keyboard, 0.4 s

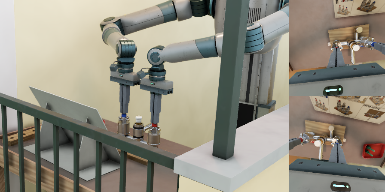R -62 544 1747, 0 100 0, -76 0 65, 3. L 65 547 1640, 0 100 0, -77 0 64, 3. Base. Camera 701, 1 26 96, 100 -4 0

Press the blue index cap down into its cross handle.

R> d1 z4 L> d1 f16 z4
